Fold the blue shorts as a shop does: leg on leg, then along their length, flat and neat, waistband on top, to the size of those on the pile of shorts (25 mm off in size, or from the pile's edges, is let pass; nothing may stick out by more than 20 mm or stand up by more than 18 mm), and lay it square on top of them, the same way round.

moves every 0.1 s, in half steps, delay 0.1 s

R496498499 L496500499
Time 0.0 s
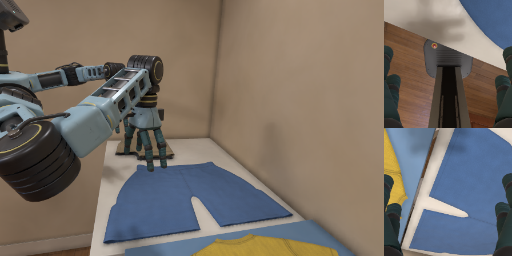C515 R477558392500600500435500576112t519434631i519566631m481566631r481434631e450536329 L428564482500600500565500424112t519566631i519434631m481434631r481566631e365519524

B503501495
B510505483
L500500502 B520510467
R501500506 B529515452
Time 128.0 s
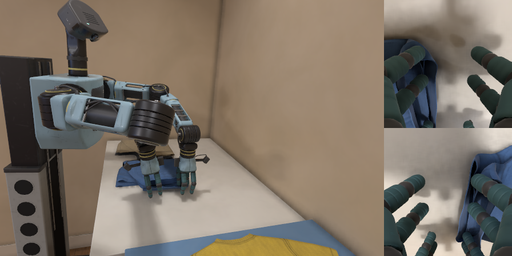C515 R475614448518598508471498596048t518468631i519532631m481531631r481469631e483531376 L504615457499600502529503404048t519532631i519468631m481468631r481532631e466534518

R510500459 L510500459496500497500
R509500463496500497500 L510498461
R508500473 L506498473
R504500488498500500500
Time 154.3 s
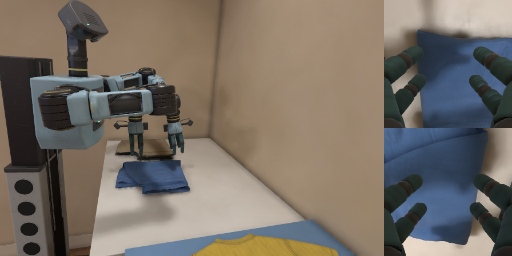C515 R446593495503600500470501595053t519466631i519534631m481534631r481466631e481526430 L490593509516599505529500404052t519534631i519466631m481466631r481534631e440518567

R472496540499500504500 L484498544503500496500
R475498535 L486498538503500496500
R478498529502500502500 L487498533
R485500518 L491498521
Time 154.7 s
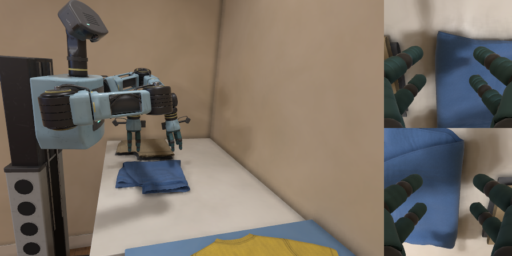C515 R441593503501600499470501595053t519466631i519534631m481534631r481466631e477527437 L488593517519598505529500404052t519534631i519466631m481466631r481534631e433519573

hold
hold
hold
R498498498
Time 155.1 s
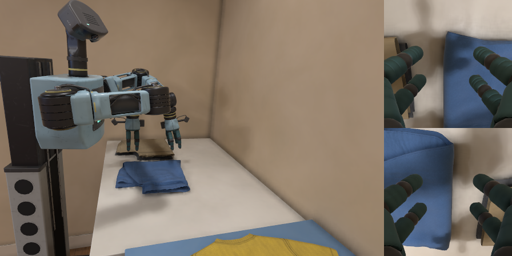C515 R439593506500600500470500595053t519466631i519534631m481534631r481466631e475528439 L487593520519598506529500404052t519534631i519466631m481466631r481534631e430519575

hold
R498498498 Le500492498
R499498496
hold
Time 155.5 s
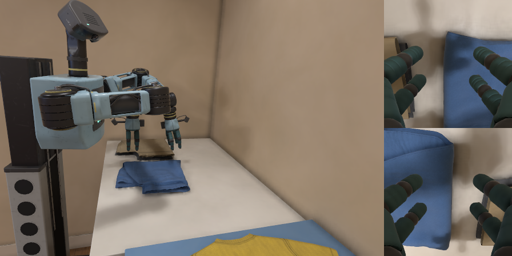C515 R439593506500600500470500595053t519466631i519534631m481534631r481466631e475528439 L487593520519598506529500404052t519534631i519466631m481466631r481534631e430519574

L499498496
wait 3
L501498496500500498500
R501498496500502500500 L501498494 B500500502
R501498494 L501498492 B500500503
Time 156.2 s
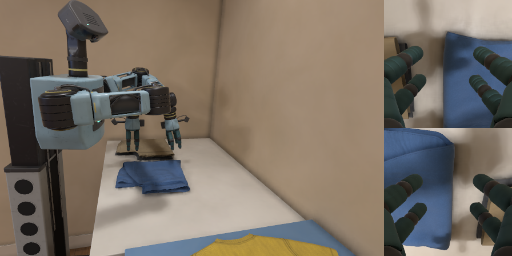C515 R439593506500600500470500595053t519466631i519534631m481534631r481466631e475528439 L487593520519598506529500404052t519534631i519466631m481466631r481534631e431518574

R503500492500502500500 L503498490500502500500 B500500505
R503500492500502500500 L504498488 B500501506
R505500491500504500500 L506500485500504500500 B500501507
R505498491500504500500 L506500485500504500500 B500501508
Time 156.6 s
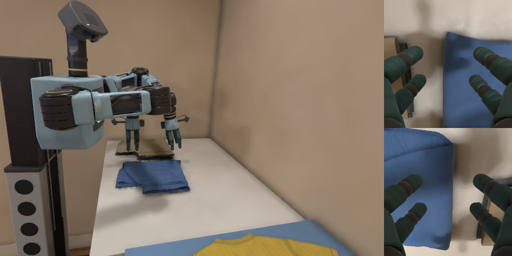C515 R439593505500600500470500595053t519466631i519534631m481534631r481466631e476528440 L487593520520598506530500405052t519534631i519466631m481466631r481534631e430518574

R506498489500504500500 L509500481500506500500 B500501510
R506498487500506500500e508492487 L509498477 B500501511
R508500485500506500500 L511498477500506500500 B501501512
R510500483500506500500 L512498475500506500500 B501501513
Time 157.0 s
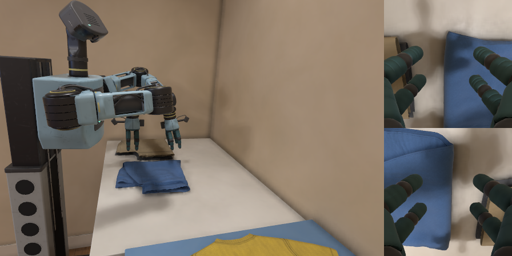C515 R439593506500600500470500595053t519466631i519534631m481534631r481466631e477528441 L487593521519598506530500405052t519534631i519466631m481466631r481534631e430518574

R510500483500506500500 L514498474500508500500 B500501514
R510500483500508500500 L514498470500508500500 B500501515
R511498481500508500500 L515498468500508498500 B500501516
R513498480500508500500 L517498466500508498500 B500501517
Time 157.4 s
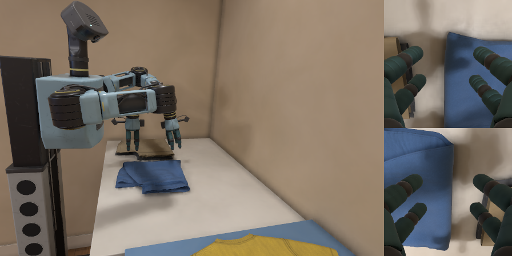C515 R439593506500600500470500595053t519466631i519534631m481534631r481466631e480527442 L487593521519598506530500404052t519534631i519466631m481466631r481534631e429517573

R515498480500508500500 L519500466500508500500 B500502518
R515500480500510500500 L520500462500508500500 B501502519
R515500478500510500500 L520498462500510500500 B501502520
R516500476500510500500 L520498460500510498500 B500502521
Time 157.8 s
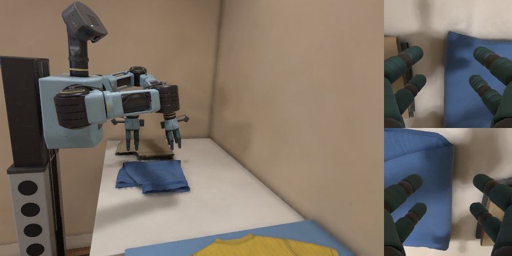C515 R439593506500600500470500595053t519466631i519534631m481534631r481466631e483527445 L487593521519598506530500405052t519534631i519466631m481466631r481534631e428517572

R516498474500510500500 L520498458500510500500 B500502522
R516498476500510500500 L520498456500510500500 B500501522
R518498474500512500500 L523498455500512500500 B501502522
R518500474500512500500 L525500455500512498500 B501502523
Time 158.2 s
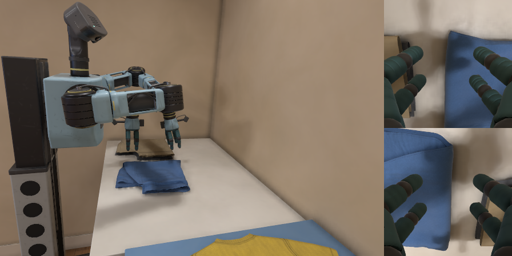C515 R438593506500600500470500595053t519466631i519534631m481534631r481466631e486526447 L486593521519598507530501405052t519534631i519466631m481466631r481534631e426517571

R518500474498512500500 L525500455500512498500e533496470 B501502524
R518500474498510500500 L525500455498512498500 B500502524
R518498472500512500500 L523498453498512500500 B500502524
R518498472500512500500 L523498453500512500500 B500502525
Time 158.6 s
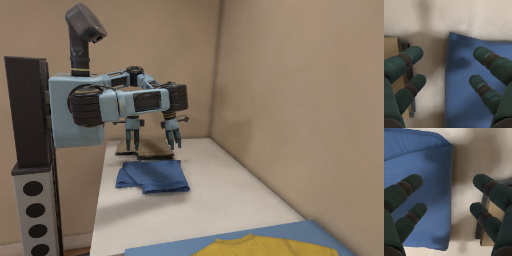C515 R439593506499600500470500595053t519466631i519534631m481534631r481466631e490526451 L487593521520598507530500405052t519534631i519466631m481466631r481534631e424517569

R520500473500512498500 L525498451500512500500 B501502525
R520500473500512498500e516490472 L527498451500512500500 B501502525
R522500473500512500500 L527500453500512498500 B500502525
R520500473500512500500 L525500453500512498500 B500502525
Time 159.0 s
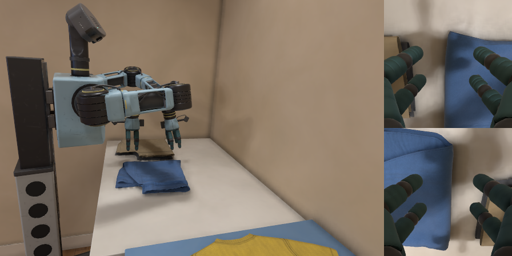C515 R438593506500600500470500595053t519466631i519534631m481534631r481466631e493525454 L487593521519598506530500405052t519534631i519466631m481466631r481534631e422518567

R518498470498512500500 L523498451500512498500 B500502525
R518498472498512500500 L525498451500512500500 B501502525
R520500475500512500500 L525498453500512500500 B501502525
R520500475500512500500 L525500455498512500500 B501502524
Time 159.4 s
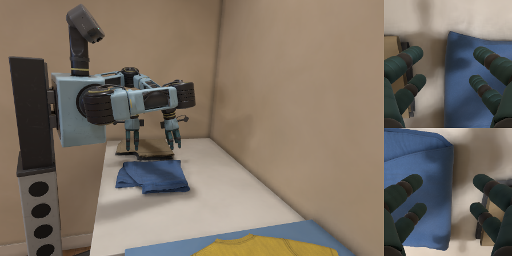C515 R438593506500600500470500595053t519466631i519534631m481534631r481466631e496524458 L486593521519598507530501405052t519534631i519466631m481466631r481534631e419519564

R520500475500512500500 L523500455498512498500 B500502524
R516498474500512500500 L523498455500512498500 B500502524
R516500474500510500500 L523498455500512498500 B500502523
R518500474500510500500 L522498457500510500500 B501502522
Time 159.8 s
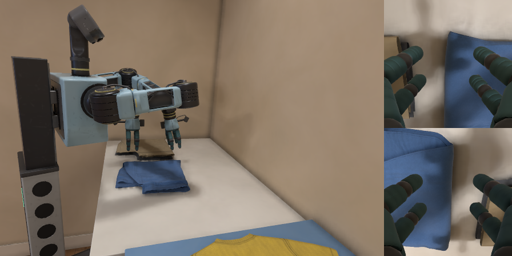C515 R439593506499600500470500595053t519466631i519534631m481534631r481466631e499524461 L487593521519598506530500405052t519534631i519466631m481466631r481534631e416520562

R518500476498510500500 L522500459500510500500 B501502522
R517500478498512500500 L522498461500510500500 B500502522
R515500478500510498500 L522498461500510498500 B500502521
R513498478500510498500 L518498462500510498500 B500502520
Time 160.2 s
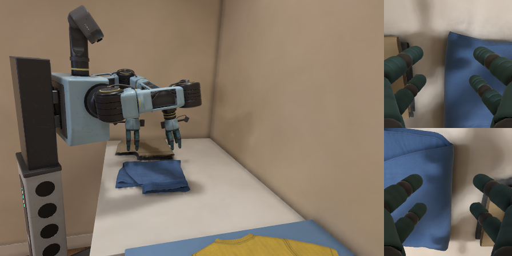C515 R439593506499600500469500595053t519466631i519534631m481534631r481466631e501524465 L487593521519598507531500405052t519534631i519466631m481466631r481534631e414521559

R513498478500508500500 L517500464500510498500 B501502519
R515498482500510500500 L519500466500510500500 B500502518
R513500482500508500500 L517500468500508500500 B500501517
R512500484500508500500 L515498468500508500500 B500501516
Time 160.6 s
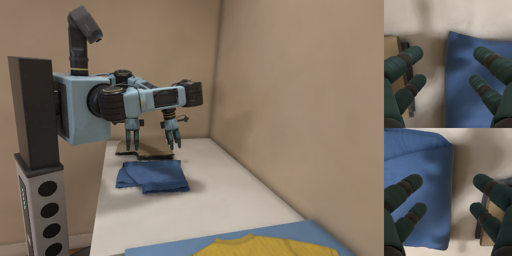C515 R438593506500600500469500595053t519466631i519534631m481534631r481466631e503524468 L486593521519598507530500405052t519534631i519466631m481466631r481534631e412523557

R511500481500508500500 L514498470500508498500 B501501515
R510500485498508500500e509492483 L514498472 B501501514
R508500487 L513498478498506500500 B500501513
R508498487500506498500 L511498477498506500500 B500501512
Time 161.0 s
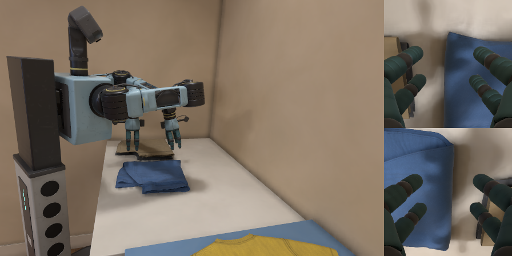C515 R439593506499600500470500595053t519466631i519534631m481534631r481466631e505524470 L487593521520598507530501405052t519534631i519466631m481466631r481534631e411523554

R506498487500506498500 L507498479500506500500 B500501511
R506498489 L507500481500506498500 B500501510
R505500491500504500500 L506500485 B500501508
R503500492 L506498487500504500500 B500501507
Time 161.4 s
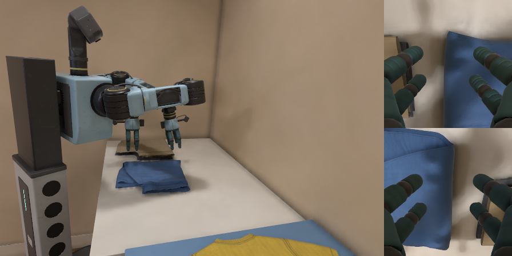C515 R439593505500600500470500595053t519466631i519534631m481534631r481466631e505523472 L487593521519598506530500405052t519534631i519466631m481466631r481534631e409524552

R503500494500504500500 L504498488 B500501506
L503498490500502500500 B500500505
R501498496 B500500503
L501500494
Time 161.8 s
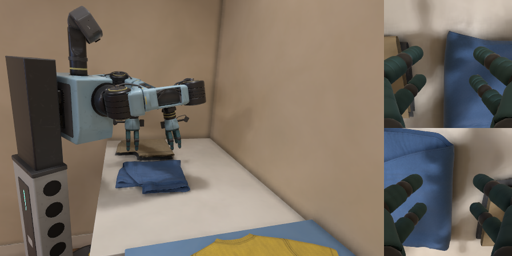C515 R439593506500600500470500595053t519466631i519534631m481534631r481466631e505523473 L487593521519598506530500405052t519534631i519466631m481466631r481534631e409525551

hold
R498500500
hold
hold
hold
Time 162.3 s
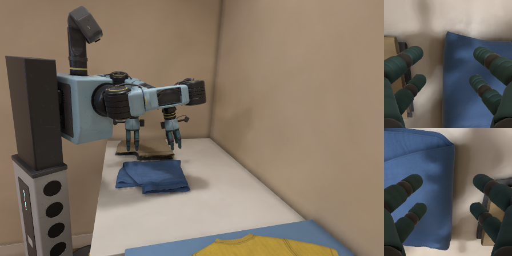C515 R439593505500600500470500595053t519466631i519534631m481534631r481466631e506523472 L487593520519598506530500405052t519534631i519466631m481466631r481534631e409525551

R496504499t500505500i500495500m500495500r500505500 L498504500t500495500i500505500m500505500r500495500
R496510497498500500500 L498510498498502500500
R496516497t500505500i500495500m500495500r500505500 L500516498496502501500m500505500r500495500
R496520497496500497500t500504499i500494499m500494499r500506499 L500518498496502501500t500497500i500506499m500506499r500494499
R496522497496502497500t500510498i500485497m500485497r500515497 L500520498496502501500t500490498i500516496m500517496r500483496
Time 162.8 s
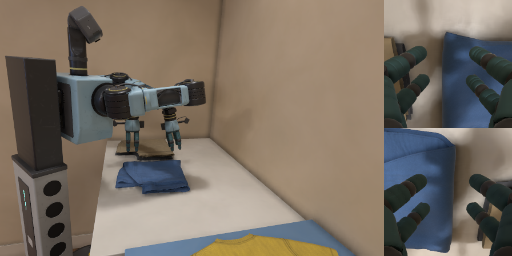C515 R439595505500600499470501595043t519471631i519530631m481530631r481470631e505524473 L487595520519598505529499404043t519530631i519470631m481470631r481529631e409526551

R496522497496502497500t500501500i500499500m500499500r500501500 L500520498496502499500t500497500i500505500m500506499r500494499
R494524497496500499500m500503501r500497501 L500522498496502501500t500501501i500497501m500497501r500503501
R494526497496500499500t500495501r500493501 L501524496494502501500
R494526497494500497500 L501524496494504501500m500493501r500507501
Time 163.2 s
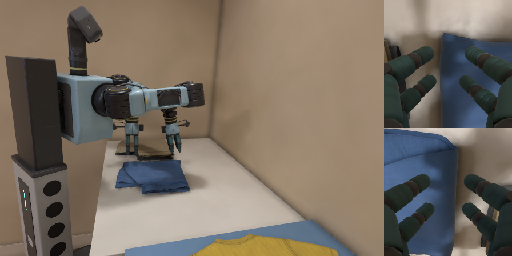C515 R438599505501600496470504595037t519473631i519526631m481526631r481474631e505526475 L488599520518598502528497404035t519527631i519476630m481476631r481523630e410529550

R494526497 L501526496494504501500
R494526497496500497500 L500526498496504501500
R494528497496500499500i500501500 L500526498496502501500
R496528497496500499500 L498526498494502501500
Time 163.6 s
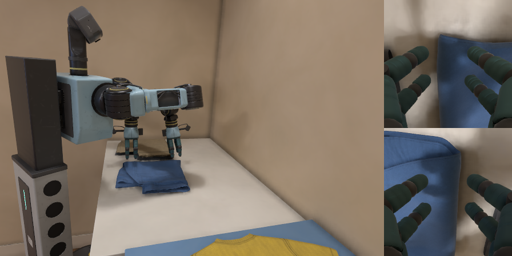C515 R438604504502600494471507595040t519471631i519528631m481528631r481471631e503529477 L488604519517599498526494404040t519528631i519472631m481471631r481528631e410532550

R496526497496500499500 L500524498494502501500
R496524497496500497500 L498524498494502501500
R494524497496500497500 L498522498496502501500
R496524497496502497500 L498520498496502501500
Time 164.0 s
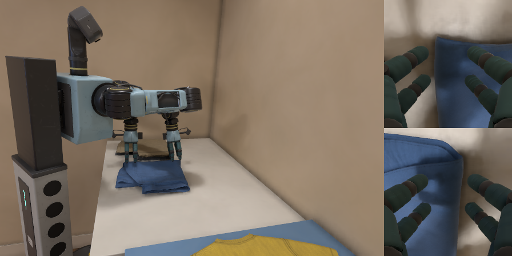C515 R438609504503600491471510595041t519471631i519528631m481528631r481471631e502531479 L489608519516599494525490404040t519528631i519472631m481471631r481528631e411536549

R496520497 L498518498496502501500
R496518497498500500500 L500516498496502501500
R496516499498500500500 L498516498
R496510499 L498510498498500502500
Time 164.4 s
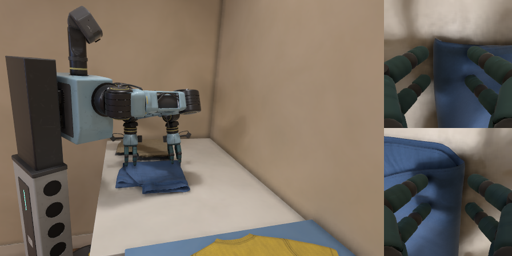C515 R437613503503599489471511595041t519471631i519528631m481528631r481471631e501534480 L489612518514599491524488404040t519528631i519472631m481471631r481528631e411538548

hold
hold
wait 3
R498500502 L498498502
L496498501
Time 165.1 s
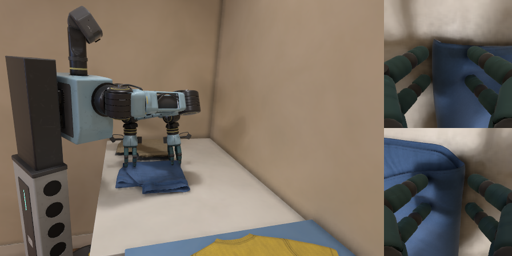C515 R437614503503599489471512595041t519471631i519528631m481528631r481471631e501535481 L489613518514599491524488404040t519528631i519472631m481471631r481528631e411540548

hold
R496500499
hold
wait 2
R504500501 L492500499
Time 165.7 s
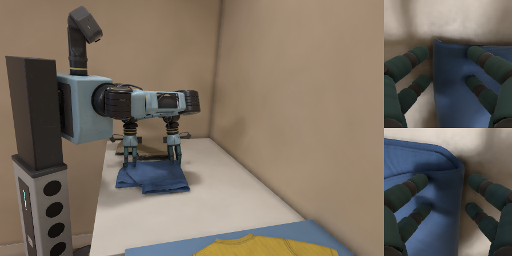C515 R437614504503599489471512595041t519471631i519528631m481528631r481471631e501535481 L489613518514599491524488404040t519528631i519472631m481471631r481528631e411539548

R510502503 L486502496
R510506503 L488506496
R506510501 L492510497
R500512498 L496514497
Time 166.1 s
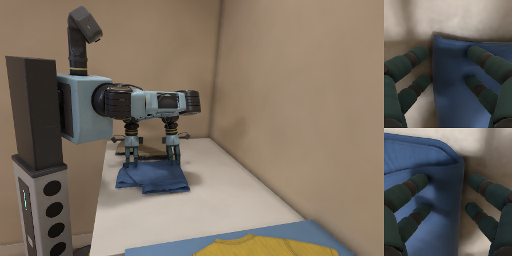C515 R438615504503599489471512595041t519471631i519528631m481528631r481471631e502535480 L487614518514599491524488404040t519528631i519472631m481471631r481528631e410539549

R498510498 L498514500
Re497496504
R498502500
L496500499
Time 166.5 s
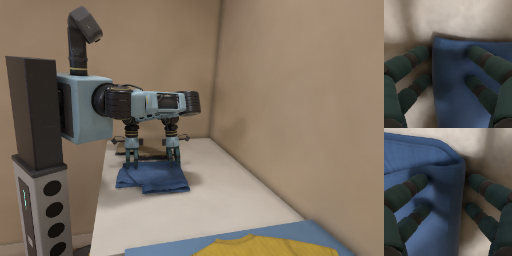C515 R439616504504599489471512595041t519471631i519528631m481528631r481472631e501535480 L487616518514599491524488404040t519528631i519472631m481471631r481528631e410541548

R498500500
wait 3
R498502500 L498500500
L498502498
L498504498
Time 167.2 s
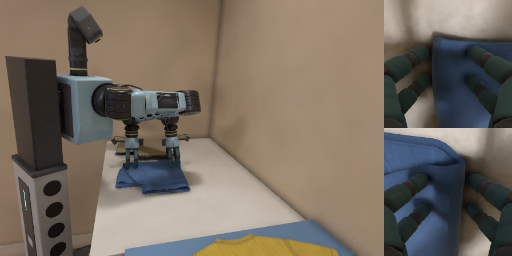C515 R439616504504599489471512595041t519471631i519528631m481528631r481472631e501535481 L487616518514599491524488404040t519528631i519472631m481471631r481528631e410541548

R498502498 Lr500501501
L498504500
R498504500 L498504500
R498502500 L498504500
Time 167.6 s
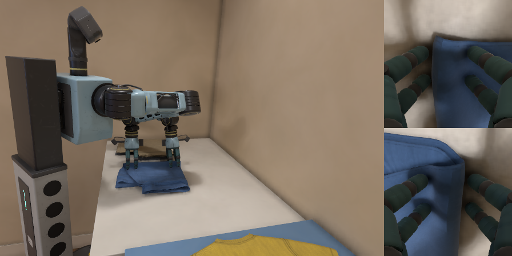C515 R439617504504599489471512595041t519471631i519528631m481528631r481472631e501535481 L487617518514599491524487404040t519528631i519472631m481471631r481528631e411541548

R498502500 L498504498
R498502498
Rr500499501
hold
R498504500t500501499i500499500m500499499r500501500 Lt500499499i500501500m500501500r500499500
R500504498t500507498i500490498m500490498r500510498 Lt500494499i500507499m500507499r500492499
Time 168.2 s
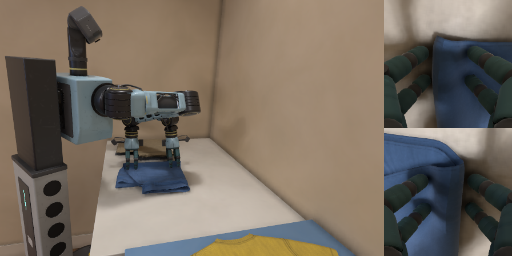C515 R439617504504599488471512595041t519472631i519528631m481528631r481472631e501535481 L487617518513599491524487404040t519528631i519472631m481471631r481528631e411541548

R501502496t500513497i500481495m500480495r500519495 L499502496t500490497i500515496m500515497r500485496
Rt500519494i500472489m500472489r500529489 L501502496t500483495i500525492m500525492r500474491
R499502496500500500500t500520493i500472488m500472487r500530487 L501502496t500480492i500529487m500530487r500468486
Rt500514496i500482493m500481492r500522491 Lt500484495i500522491m500522491r500474490
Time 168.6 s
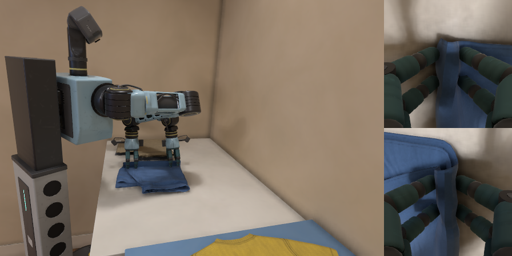C515 R439617503504599488471512595008t519485627i519510626m481511626r481486627e501535480 L487617517513599490524487404013t519516628i519487627m481485628r481516628e411542548

R499502496t500508498i500492498m500489497r500514495 L499502496t500491498i500512496m500513496r500485495
R499502496t500506500i500495500m500492499r500511497 L499504494t500495500i500507498m500507499r500491498
R501504494t500507498i500492498m500490497r500513496 L501504494t500494499i500509497m500508498
R501504494 L501502494t500494499i500509498
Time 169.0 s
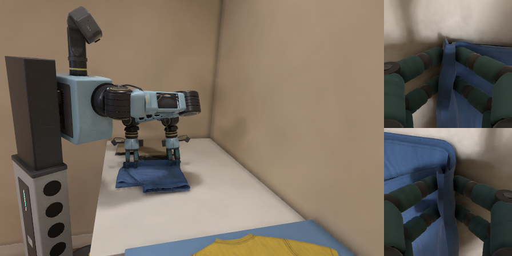C515 R439617503504599488471512595007t519486629i519509627m481511628r481487628e502535480 L487617517513599491524487404008t519513628i519489628m481488628r481510627e411542547

R501502492t500509497i500488495m500485494r500516494 L501502494t500493498i500511496m500511496r500490496
Rt500512495i500484492m500481491r500519491 L501502492t500489496i500517493m500516493r500484493
R499504492t500514494i500481490m500478489r500522489 Lt500486494i500520490m500520491r500481491
R499504492t500515493i500479489m500477488r500524488 L501502492t500484493i500523488m500522489r500478489
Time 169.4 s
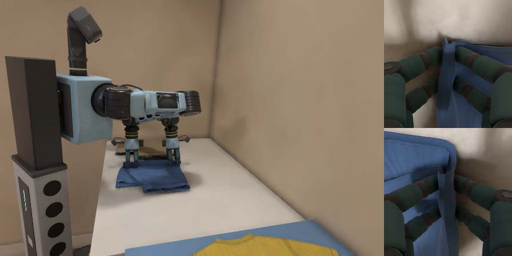C515 R439617502504599488471512595006t519487629i519509627m481511628r481488628e502535480 L488617516513599491524488404007t519512629i519489628m481489628r481510628e411542547

R499504492t500516493m500477488r500524487 Li500523487m500523488r500477488
R501502492m500476488 L501504494t500484493i500524487
R501504492r500524487 L501504494m500523488
R501504492i500479488 L501504494
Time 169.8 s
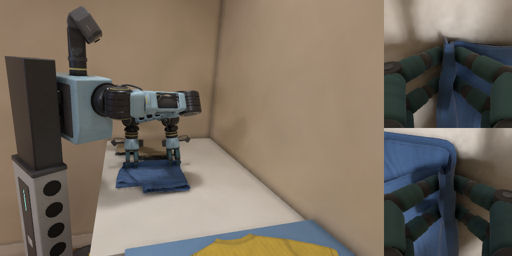C515 R439617502504599488471512595005t519488629i519509627m481510628r481489628e502535479 L488616515513599491524488404006t519512629i519490628m481490628r481509628e412541546

R501504492i500478488m500476487 L501504494r500477487
R501502492r500525487 L501504494
L501504492
R501504494t500516493 Lt500484492
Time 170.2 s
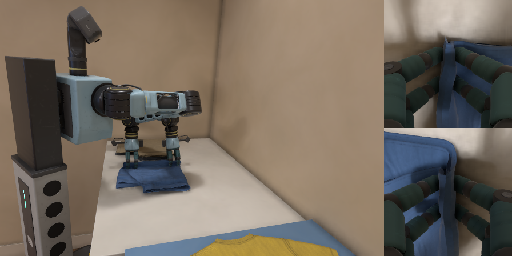C515 R440617501504599488471512595005t519488629i519509627m481510628r481488629e503535479 L488616515513599491524488404006t519512629i519490628m481490628r481509628e412541546

L501504496
hold
R499504496
hold
hold
L500502498
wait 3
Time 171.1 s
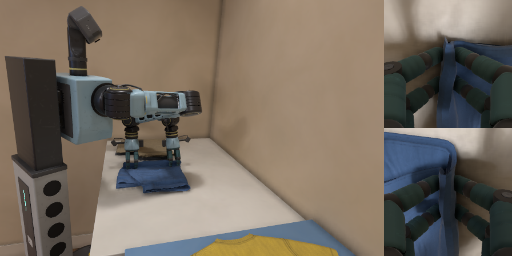C515 R440617501504599488471512595005t519488629i519509628m481510628r481489629e503535479 L488616514513599491524488404006t519511629i519490628m481490628r481509628e412541546

R499494494 L499496496
R501486494 L499486494502500498500
R501480492502500502500 L501478494
R501476494t500516492m500476487r500526486 L501474494502500500500i500524487
R499472496 L499472496t500489495i500517492m500516493r500483492
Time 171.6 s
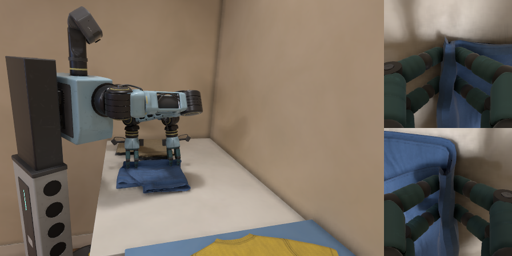C515 R440615500504599489471512595004t519488629i519509628m481509628r481488629e503534478 L488614514514599491524488404005t519511629i519490628m481490628r481509628e412540546

R498470498502500500500 L499470496502500500500t500494498i500508497m500507497r500492497
R498470498i500478488 L498468498
R499468496r500526485 L499466496502498500500i500509497m500508497
R499466496502500500500 L499464496502498500500r500491496
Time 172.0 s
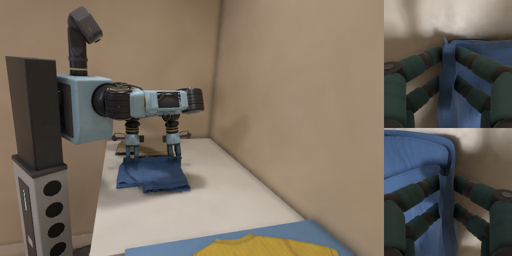C515 R440610499503599490471511595004t519488629i519509628m481509628r481488629e504531476 L488609513513599492524489404007t518512629i519489629m481490629r481510629e412537546

R499464496 L497464495
R498464498 L496464497502500500500i500510496
R498464498502500500500 L498462500502500500500
R498462500 L496460499504500501500
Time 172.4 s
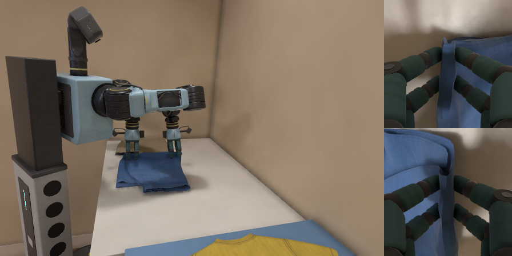C515 R440604499503600491471510595004t519488629i519509628m481509628r481488629e505528474 L489603512513599494525490404007t518512629i519489629m481489629r481510629e412534546

R498460498502500500500 L498458498
R498460498502500502500e502474486 L496458497502498500500
R498458498e502472486 L498458498502498500500
R498458500502498500500e504476486 L498458500504498501500
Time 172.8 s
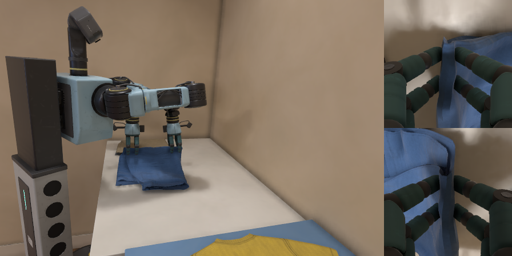C515 R441597499502600492471508595004t519488629i519509628m481509628r481488629e506525471 L489596512513599495525492404007t518512629i519489629m481489629r481510629e412530546

R498456500504498501500 L496456499
R498456500 L496454499504500503500
R496454501504500501500 L496454499504500503500
R496454501504500501500 L498452502504500503500
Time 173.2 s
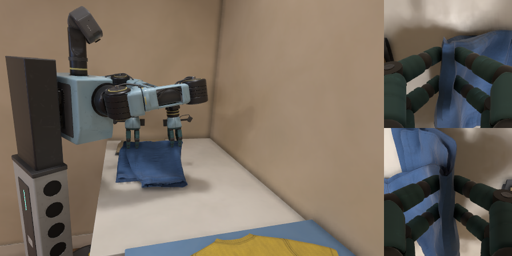C515 R441589499501600494470506595004t519488629i519509628m481509628r481488629e507521469 L488589512512599497526494404007t518512629i519489629m481489629r481510629e412526546

R496454501504500501500 L496452501504500501500
R498454502504500501500 L495452503504500501500
R495452503504500503500 L495452503504498501500
R495452503504498503500 L495452505506498501500
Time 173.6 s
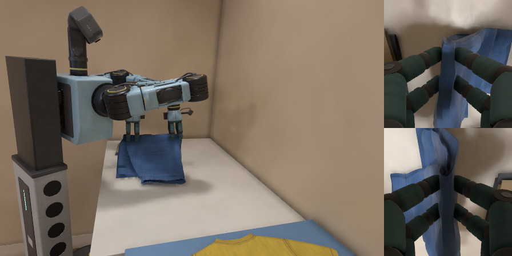C515 R441581499501600497470504595004t519488629i519509628m481509628r481488629e507517466 L488580513512599500526497403007t518512629i519489629m481489629r481510629e412522544

R495452503504498501500 L495452503
R495454503504498501500 L495452505504500503500
R495454505504500501500 L495452505504500503500
R495456505504500501500e500480488 L495454507506500503500
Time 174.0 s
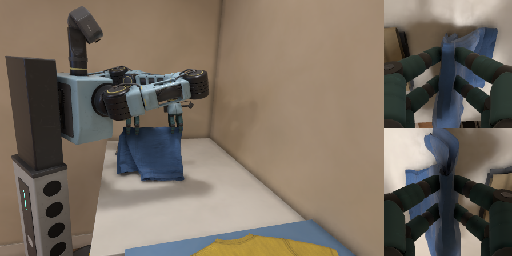C515 R440573500500600499469501595004t519488629i519509628m481509628r481488629e507514464 L488572514511599503527500404007t518512629i519489629m481489629r481510629e412518543

R495456505504500501500e497478490 L495456505
R495458505506500503500e498482488 L493458507506498501500
R495460507 L493460507
R495460509506500503500 L492458511506500501500
